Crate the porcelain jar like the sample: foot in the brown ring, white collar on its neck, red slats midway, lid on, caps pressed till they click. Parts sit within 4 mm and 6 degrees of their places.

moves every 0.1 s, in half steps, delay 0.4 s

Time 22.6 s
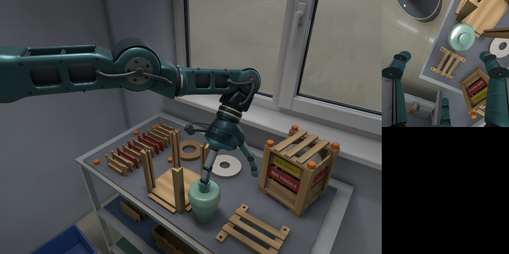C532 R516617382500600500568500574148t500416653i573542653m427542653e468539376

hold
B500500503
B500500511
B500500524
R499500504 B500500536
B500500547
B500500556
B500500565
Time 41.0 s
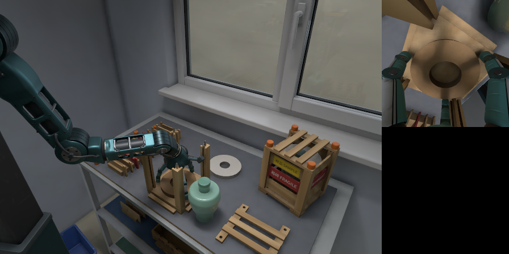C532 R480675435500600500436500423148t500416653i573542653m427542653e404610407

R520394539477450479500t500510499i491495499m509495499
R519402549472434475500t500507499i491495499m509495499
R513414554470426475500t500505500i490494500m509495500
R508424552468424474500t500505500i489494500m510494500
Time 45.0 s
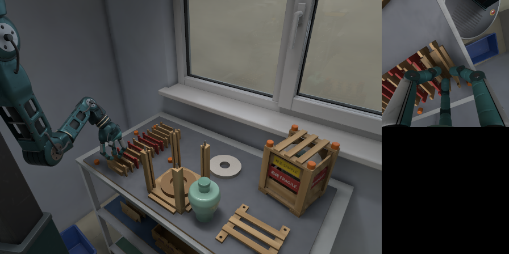C532 R410668469500600500402500518021t500481653i516509652m484509653e381614407

R498526499
R498532499
R500532500t500503500i498499500m503498500
R500530500t500506500i496498500m505497500
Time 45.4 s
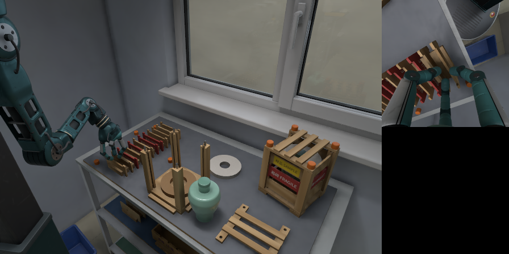C532 R410669469500600500401500517021t500481653i516509652m484509653e381614407

R500524500i496497500
R500514500t500506500i496497500m505497500
Ri495497500
Rt500505497i493496496m507496496
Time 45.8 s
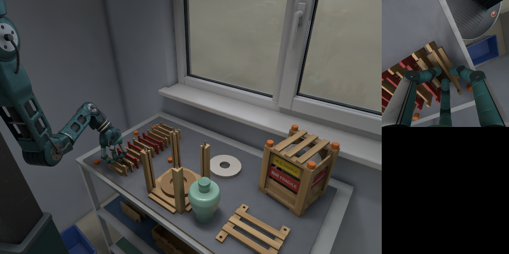C532 R410675469500600500401500517020t500482653i516509652m484509653e381614407

Rt500512492i483490488m516491488
Rt500516490i478487484m520488485
Rt500512494i479488486m515491490
Rt500514492i474485481m519490487
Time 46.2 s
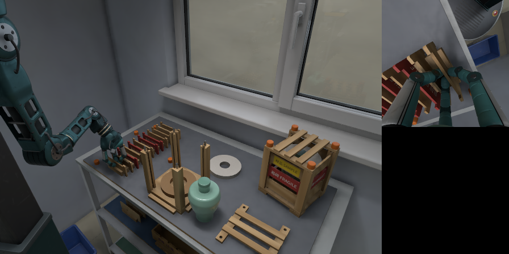C532 R410678469500600500401500517009t500489653i512507653m489506653e381614407

Ri473484480m520489486
R500496500i475486482m519490487
R500472500i476486483m519489485
R501446498502504501500i477487484m518489486
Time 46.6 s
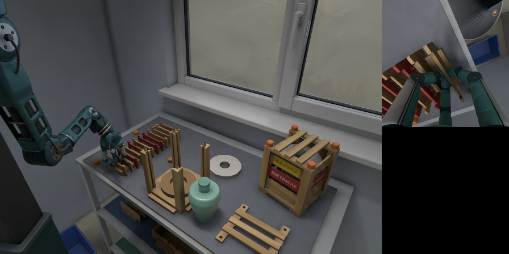C532 R410678469500600500401500517002t500493650i512507652m494504650e381614407

R497442489510524507500
R492454479519544514500t500512492m517490487
R491468472523556515500
R495476474523560515500
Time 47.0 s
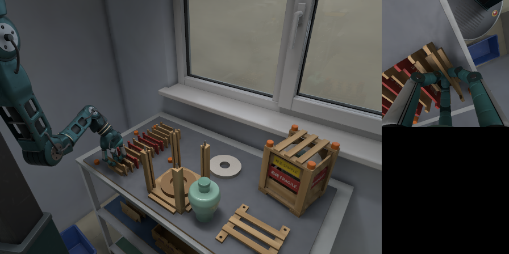C532 R410676469500600500401500517002t500493650i512507652m494504650e381614407

R499484477521562512500t500513492
R502490478519562512500i476486483m518489486
R504496478518562511500i475486482
R508500481518564509500
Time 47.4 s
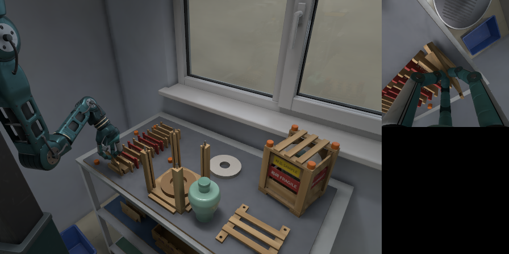C532 R408666466494599512410490542001t500493650i512507652m494503649e380614402

R509502484518564509500
R510502486518562509500
R512502489518562511500
R512502489518562511500
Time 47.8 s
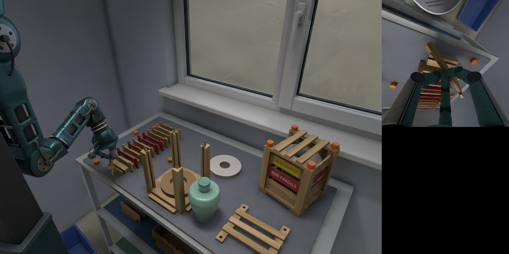C532 R409663461495595530438474574001t500494649i512507652m494503649e378614396

R513500491518562511500
R515498492518562511500
R516494494515564513500
R516492496515564513500
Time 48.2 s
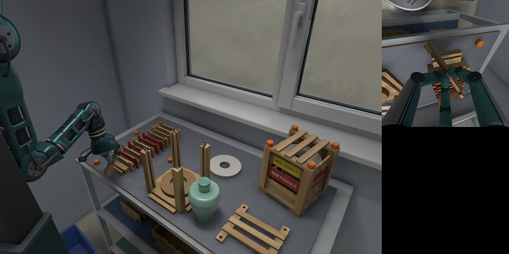C532 R411663459505591542478460589001t500494649i512507652m494503649e375613392

R517490499515562513500
R519488499514562515500
R523486500514562517500
R525484501514562517500
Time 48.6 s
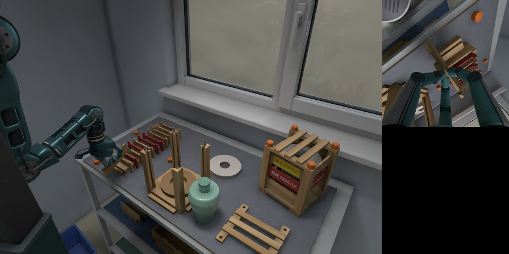C532 R415663457520586547527449581001t500494649i512507652m494503649e372613389

R529480502514562517500
R530478505513562518500
R534476506513562518500
R538474507513562518500
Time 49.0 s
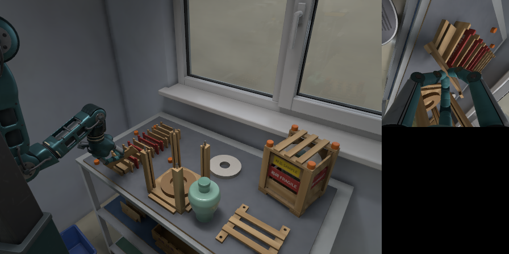C532 R419660457531584545560446559001t500494649i512507652m494503649e371613390

R542470506511562520500
R544468507510562522500
R546464505510562522500
R551462504510562522500
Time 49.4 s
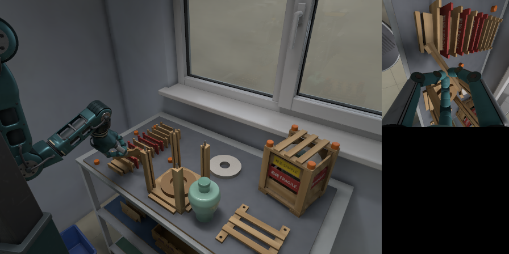C532 R425656458538584537585452521001t500494649i512507652m494503649e373613394

R553456503510562522500
R556452500512562522500
R559444497512562522500
R562440495510560522500
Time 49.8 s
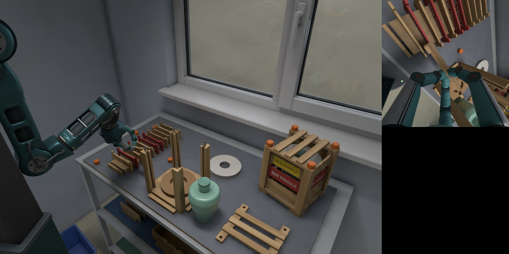C532 R434649459540588526591466477001t500494649i512507652m494503649e379614400

R561436491508560523500
R556438485508562523500
R550440479508564523500
R541444474506562523500
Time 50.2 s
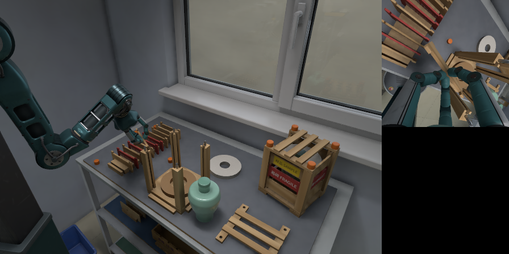C532 R445640459534592517576483437001t500493649i512507652m494503649e389613407

R531452472504562522500
R525460470504562522500
R519472472504562522500
R514482475505558520500
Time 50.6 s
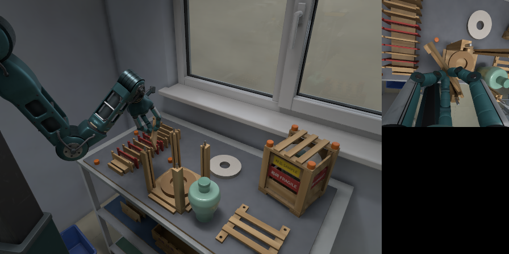C532 R457627456524597509543498410001t500493649i512507652m494503649e403610412

R506490485503536511500
hold
R498500499498502499500
hold
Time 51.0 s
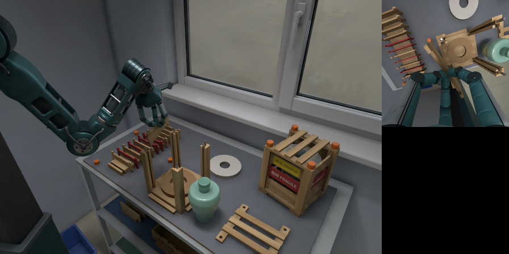C532 R463618449509600505494505400001t500493649i512507652m494503649e412607412

hold
R500506500498502499500
R500512500498504501500
R498520499
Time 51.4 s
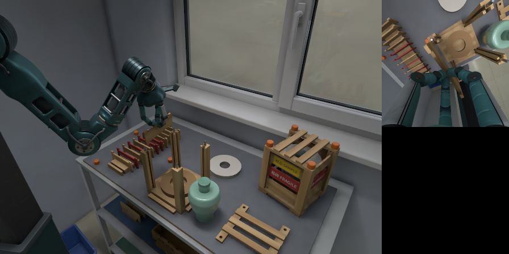C532 R463617447506600505483506402001t500493649i512507652m494503649e412607412

R498526499
R500526500
R501520502
R501516502494500505500
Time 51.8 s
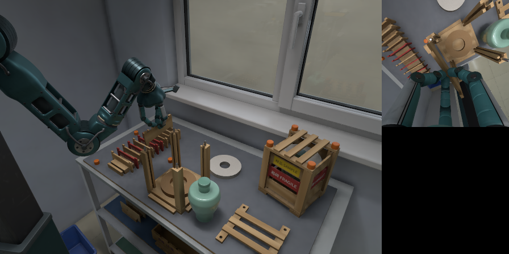C532 R463618447506600503482504402001t500493649i512507652m494503649e411607412

R502518501491500510500
R504526501491500508500
R501536502496500505500
R499558502501500502500
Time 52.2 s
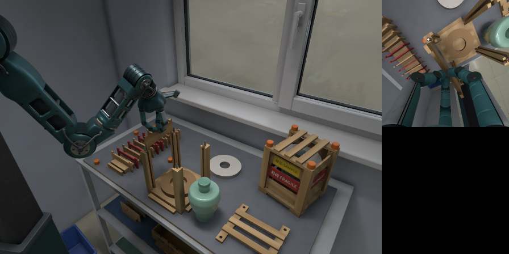C532 R463623448506600503481504402001t500493649i512507652m494503649e409608412

R499576502
R499588502502500501500
R499588502
R500588500
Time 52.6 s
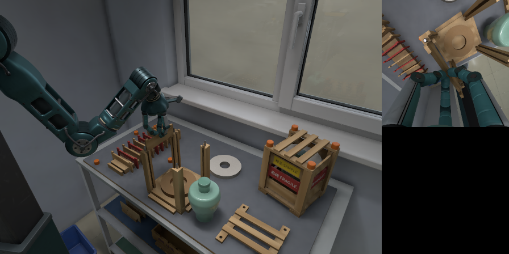C532 R464629448500600498481498402001t500493649i512507652m494503649e409608412

R500588500
R500588500
R498584499
R498562499
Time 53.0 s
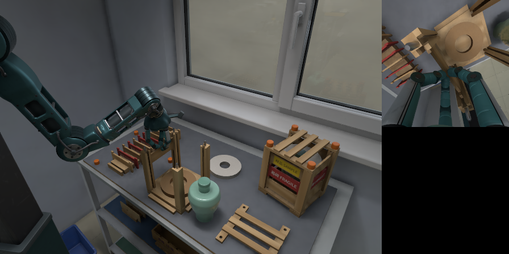C532 R464646448499600499481499402001t500493650i512507652m494503649e403610410

R500538500i476486483
R500518500t500507495i482490488m512493491
R500510500t500496500i495497496m499501499
Rt500487503i505503500m489506503
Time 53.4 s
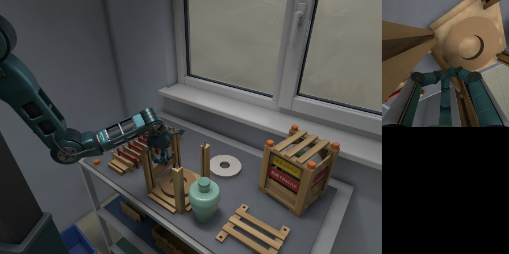C532 R464664448499600499481499402001t500493650i512507652m494503649e399611409

Rt500487503i506503500m487507503
R500500500t500488503i506503501m487507504
Rt500496501i503502501m494503502
Rm499501500
